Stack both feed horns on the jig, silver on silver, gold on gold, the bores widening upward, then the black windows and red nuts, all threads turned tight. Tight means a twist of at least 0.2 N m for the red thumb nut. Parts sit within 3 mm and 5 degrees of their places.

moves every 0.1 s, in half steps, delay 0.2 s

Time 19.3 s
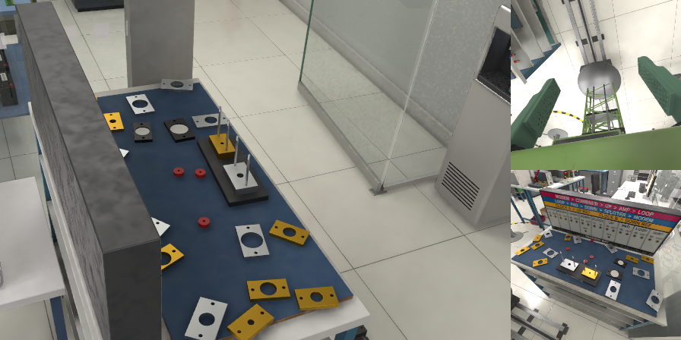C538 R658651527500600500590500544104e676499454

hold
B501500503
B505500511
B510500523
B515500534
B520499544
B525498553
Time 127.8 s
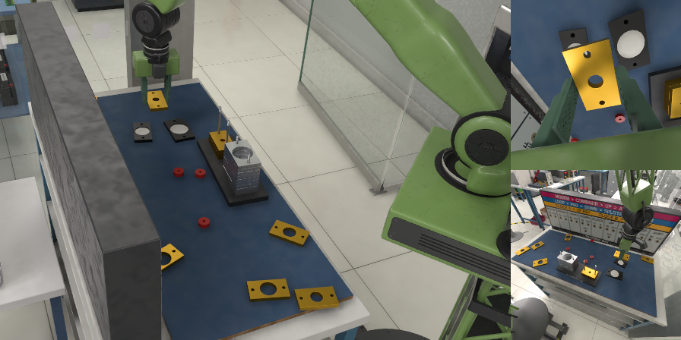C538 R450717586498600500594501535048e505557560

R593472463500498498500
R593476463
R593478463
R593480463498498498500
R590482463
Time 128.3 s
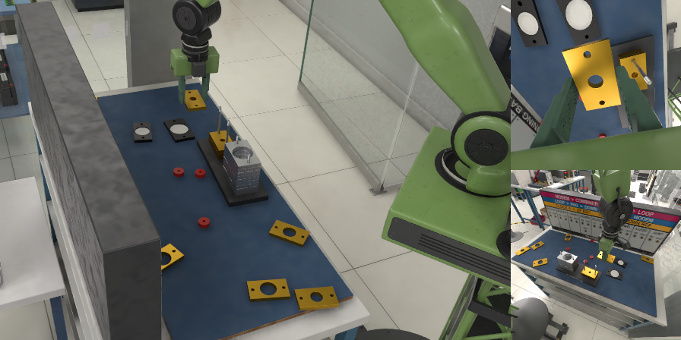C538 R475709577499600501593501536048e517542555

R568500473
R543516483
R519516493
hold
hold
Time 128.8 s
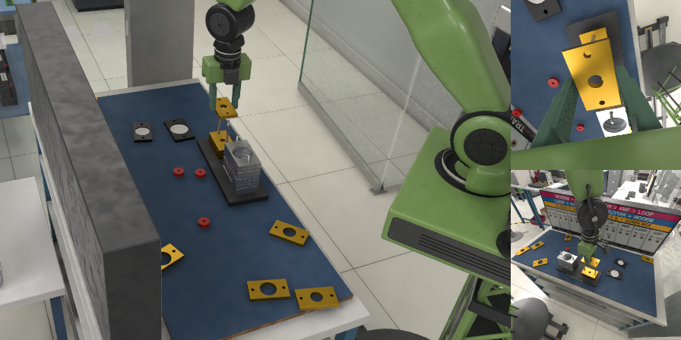C538 R494709570500600500593500537048e524535554

hold
hold
hold
R500504500500498500500
R500510502
R500516502
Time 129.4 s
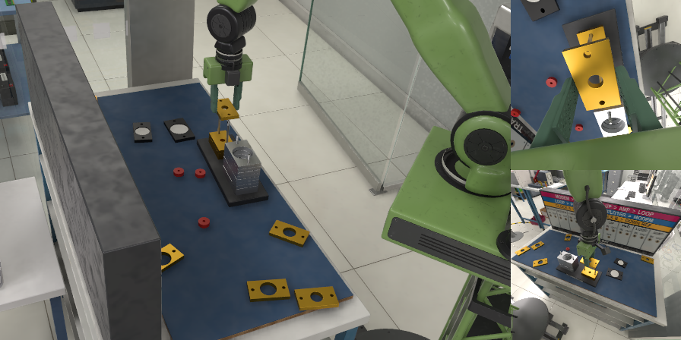C538 R494709569500600500593500537048e524535554

R500520500
R500522498
R500524500
R500516500
hold
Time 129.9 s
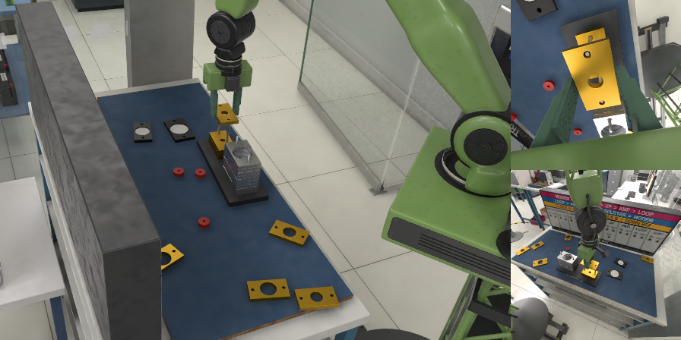C538 R494714570500600500593500538048e521538556

hold
hold
R500530502
R500558502
R498570502
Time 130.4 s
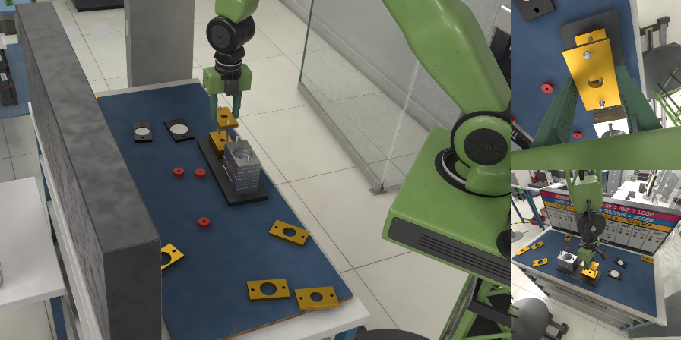C538 R494716570500600500593500538048e519540556

R500564500
R500544500
R498524500
R500508500
hold
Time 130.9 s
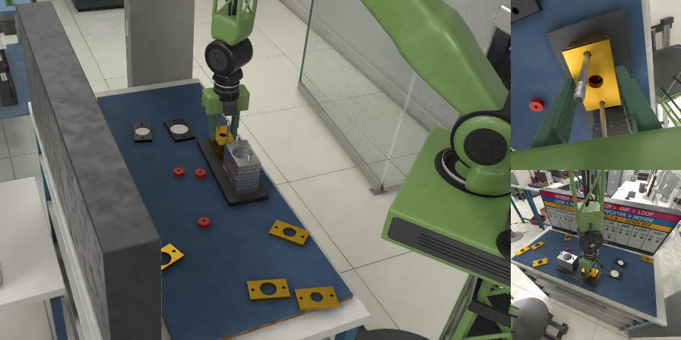C538 R494731570500600499593500538048e509553562

hold
R500502500500500500512
hold
hold
hold
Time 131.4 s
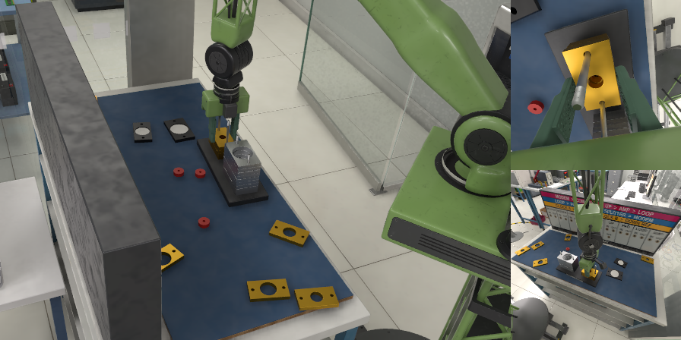C538 R494732570499600500593501538048e509554562

hold
R500500500
R500486500
R500460500
R500430500
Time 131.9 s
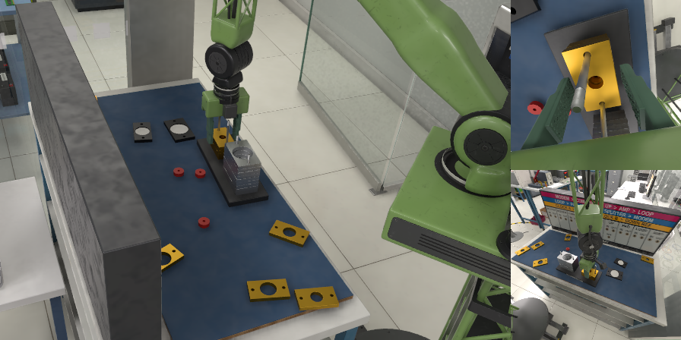C538 R494732570500600500593500538060e508554562

R498408502
R481406509
R454420524498500498500
R428452535498500498503
R413484543
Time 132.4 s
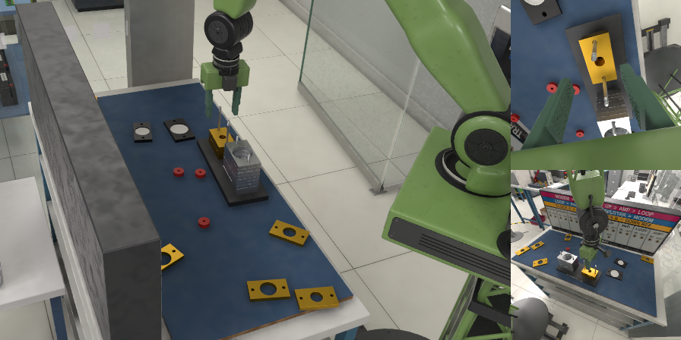C538 R491711571499600500593501538060e520539556

R407504547498500500500
R403510547
R405510549500502500500
R405510547500502500500
R403512547498500500500
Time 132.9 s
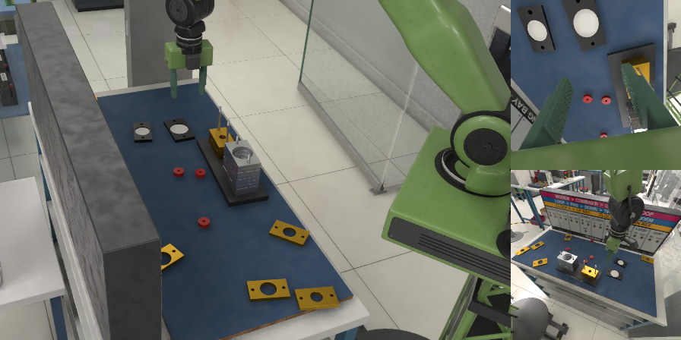C538 R467708584500600498593500537063e517543558

R403512547
R405512547
R405514547500500500500
R405514547498502500500
R405516547
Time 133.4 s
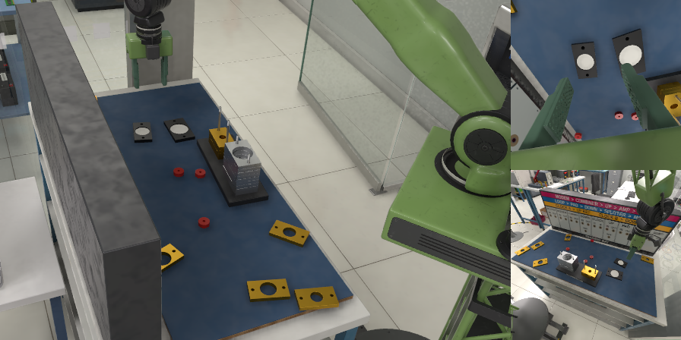C538 R440711597501600497593500537063e507557563

R405514547
R405516547498500500500
R405522545
R407528545498502500500
R415538540498502500500
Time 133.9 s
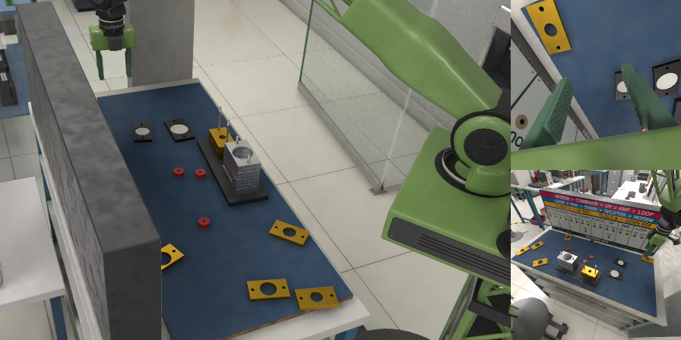C538 R414715610502600495593500536063e495578570

R424556534498502500500
R446564522498500500500
R471562510498500500500
R490542503
R498520500
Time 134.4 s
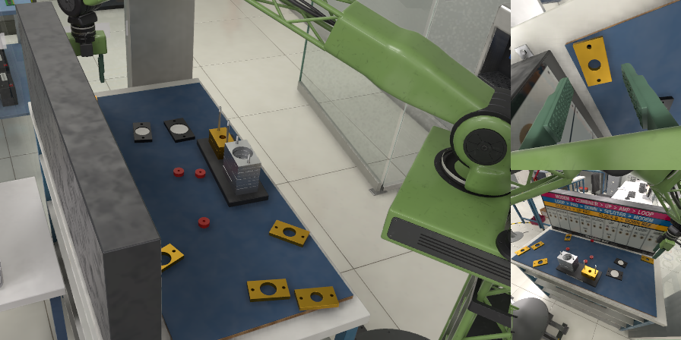C538 R396727618504600492594499535063e484608575

hold
R500500500
hold
hold
R500522498
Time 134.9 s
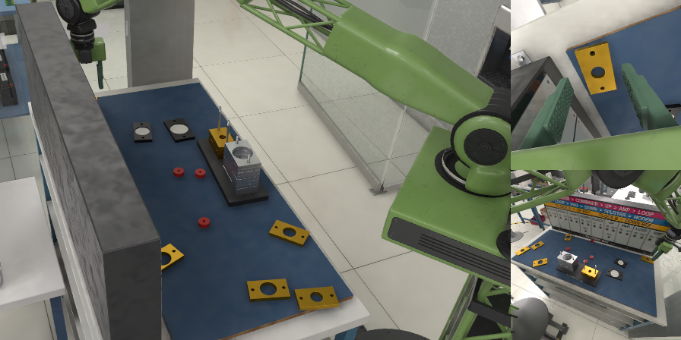C538 R394732618503600492594500535063e482614576

R502544496
R502550496
R502538498
R500528498
R500522498
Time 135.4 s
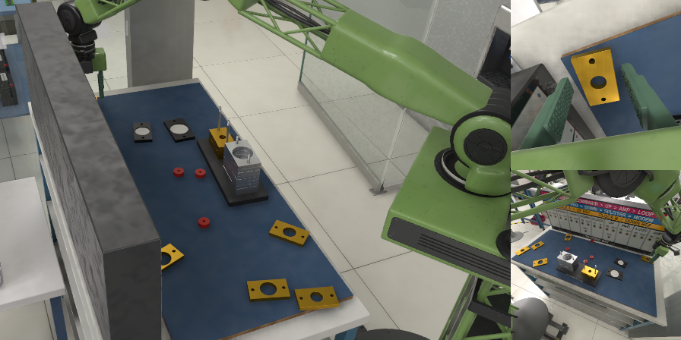C538 R395740618503600492594500535063e481618576

hold
R500502500
R500500500500500500460
R500502500500500500460
R500500500500500500460
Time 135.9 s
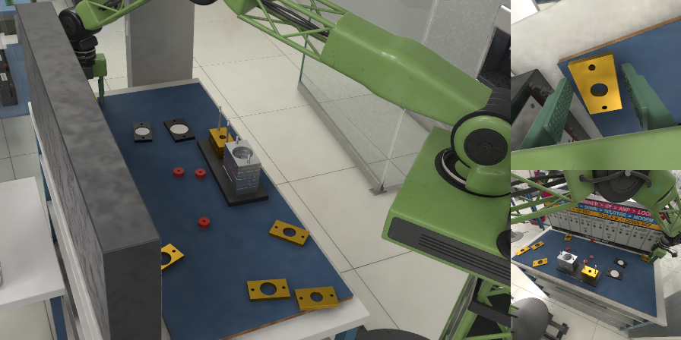C538 R395744617503600492594500535063e481621577

R500500500500500500460
R500500500500500500490
R500500500500500500490
R500500500500500500490
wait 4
R500472502
R500444504
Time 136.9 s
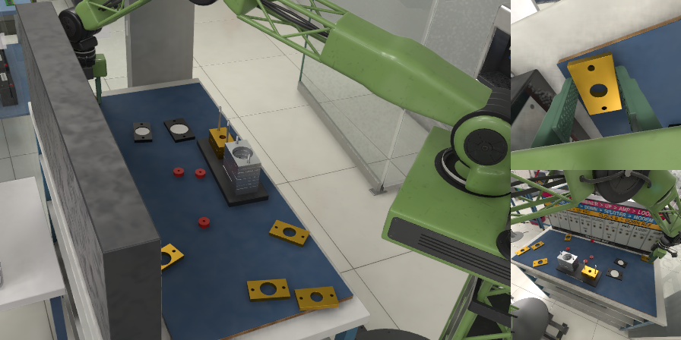C538 R395744617503600492594500535048e480621577

R508416501
R522408496
R547416484
R572436471
R587460461
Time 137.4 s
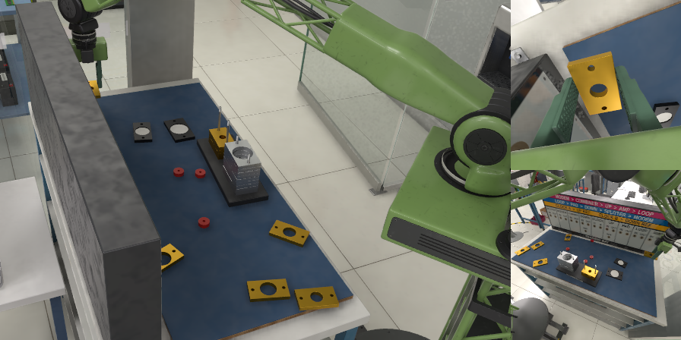C538 R397728618503600492594500535048e484608575

R593472459
R595478457
R595480455498498498500
R595480455
R595482457
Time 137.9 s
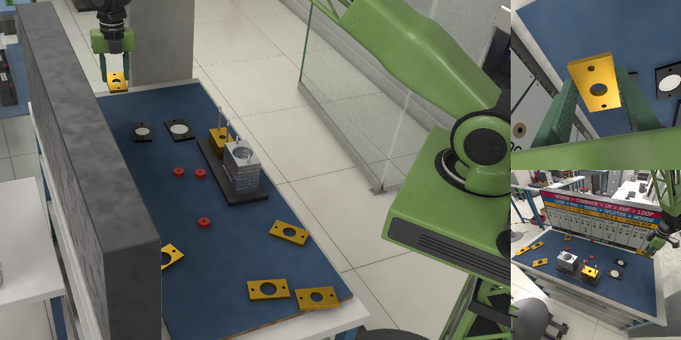C538 R420717608503600492594500535048e495579571

R595482455
R595482455500498498500
R595484455
R595484453
R595486453
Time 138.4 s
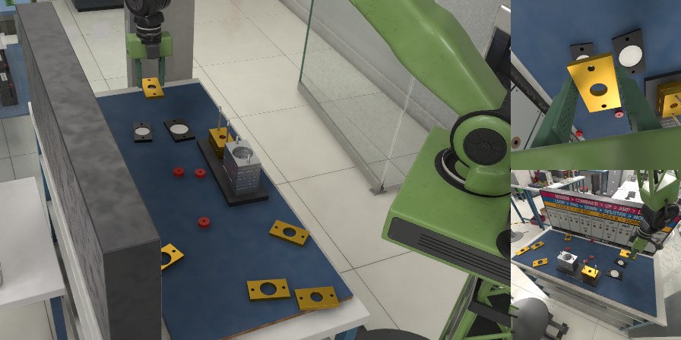C538 R446712596503600492593500536048e507558566

R595486455
R595486455
R595484455
R593486455
R589490457500498500500
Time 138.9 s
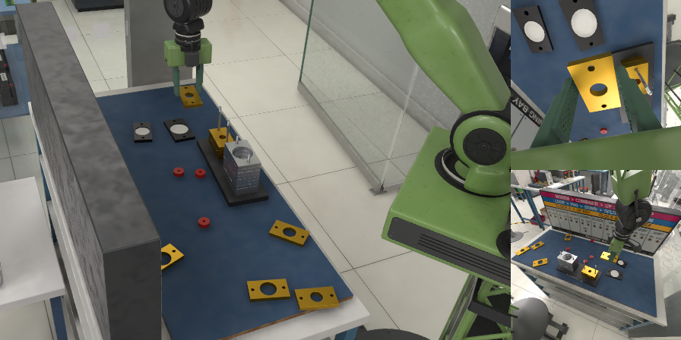C538 R472708583503600492593500537048e518543561

R568506469
R545518481
R519518491
hold
hold
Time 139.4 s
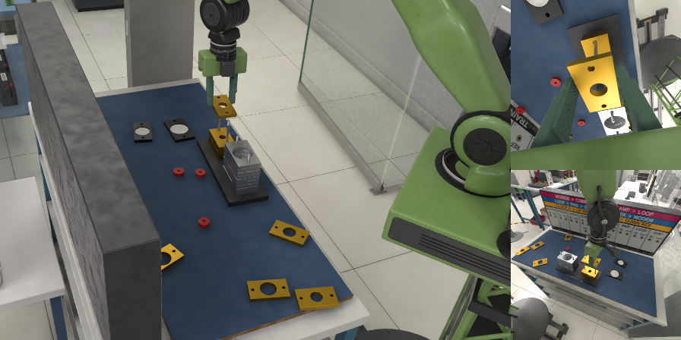C538 R492708573503600492593500537048e525536558

hold
hold
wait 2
R498500502
hold
R500500500
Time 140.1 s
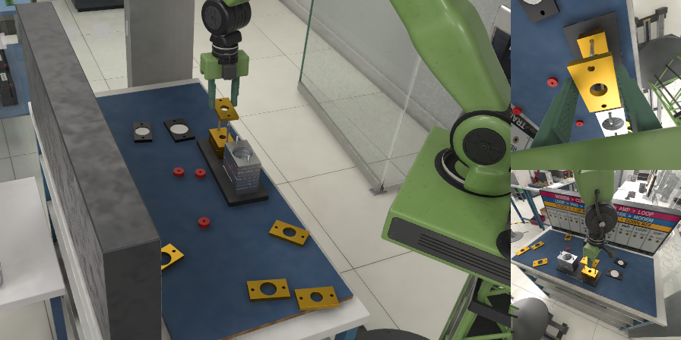C538 R493709573503600492593500537048e524537558

hold
hold
R500498500492500497500
R502498498487500493500
R502500500490500495500
hold
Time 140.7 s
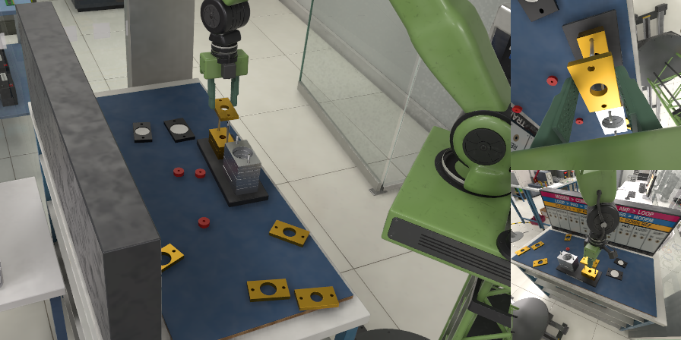C538 R493709573505599489593500537048e524537559

hold
R498504500
R498510498
R500514498
R500518500
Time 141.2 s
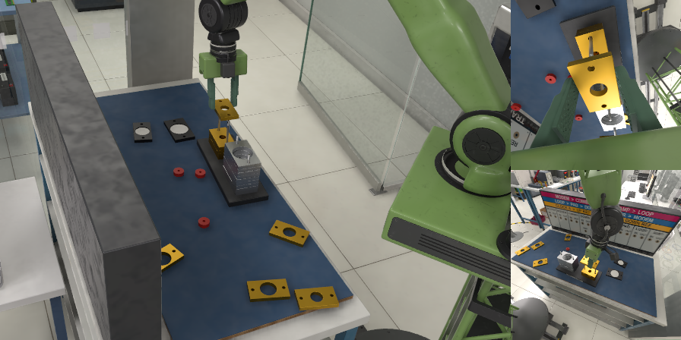C538 R493709573506599486593500537048e524538561

R500524500
R500526500
R500514500
hold
R500500500
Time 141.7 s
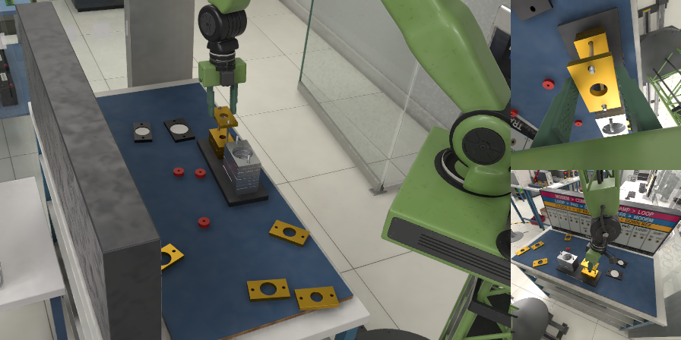C538 R493715572506599486593499537048e520542563

hold
hold
hold
R500526500
R500552500
R500560500
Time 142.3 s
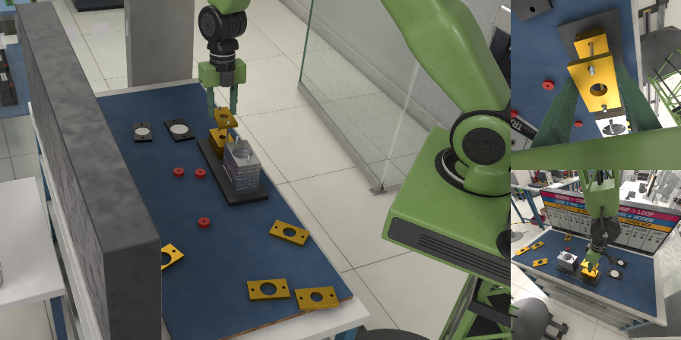C538 R493715572506599486593500537048e520543563

R500552500
R500536500
R500520500
R500506500
R500502500
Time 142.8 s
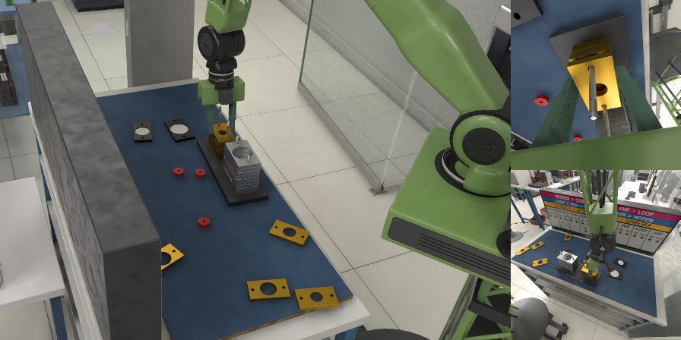C538 R493729573506599486593499537048e512554568

hold
hold
R500502500500500500512
hold
hold
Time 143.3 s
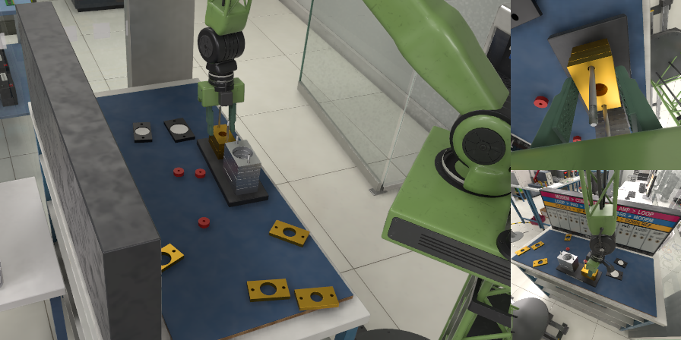C538 R493729572506599486593499537048e512554568

hold
R500488500
R500470500
R500446500
R500428500
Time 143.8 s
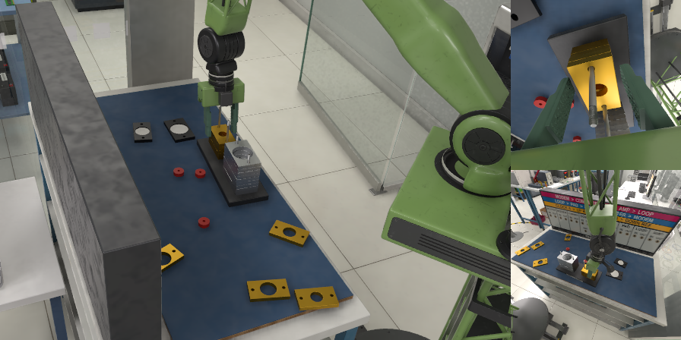C538 R493729573506599486593499537060e512554568

R500420500
R500424500
R500446500
R500476500
R500496500500500500500
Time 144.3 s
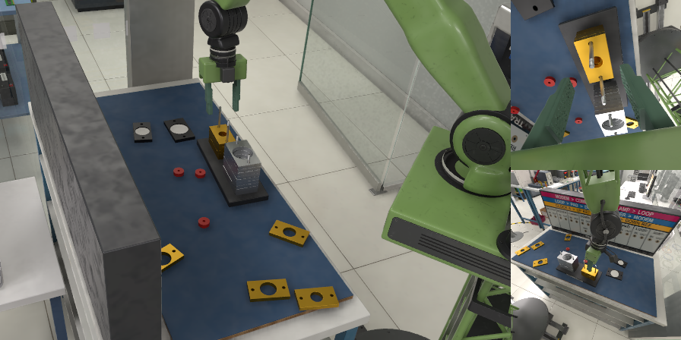C538 R493710573506599486593500537060e523539561

hold
hold
B498501500
B493505499
B486511497
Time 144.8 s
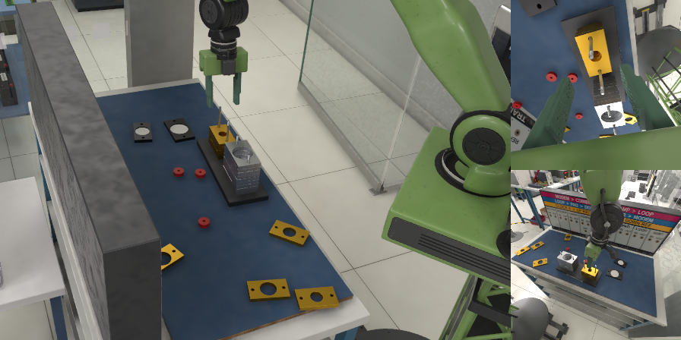C538 R493707572506599486593500537060e525537560

B478517495
B470523494
B464527493
B459531492
B454534492
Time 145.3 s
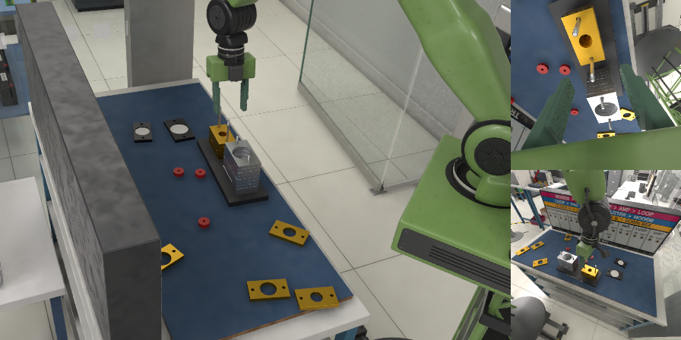C538 R499707564506599486593500536060e531537551

B450537491
B447539490
B445539489
B444539489
B445538490
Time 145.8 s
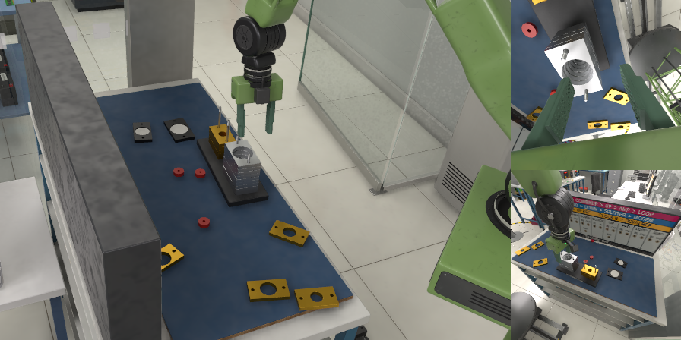C538 R515707540505599486594500533060e547537526

B446537490
B449534490
B452531491
B457527493
B463524494
